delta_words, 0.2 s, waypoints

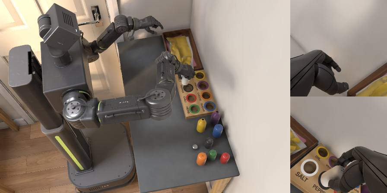R 128 1201 843, 5 100 0, 98 -5 17, 28, tips 13 17 104, 20 57 105, 5 59 105, -9 36 47, -18 35 43. L 0 1115 1086, 60 79 12, -77 62 -15, 17, tips 12 -19 105, 13 -61 106, 5 -36 62, -8 -34 55, -18 -33 50. Base. Camera 1311, -5 85 52, 100 6 0

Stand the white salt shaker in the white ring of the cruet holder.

R right 6 down 19 away 46 tipaway 0 close 15t500516496i499493498m500491497r500500500l500500500 L right 0 tipaway 0 open 1t500500500i500499501m500500499r500500499l500500499 B500500500
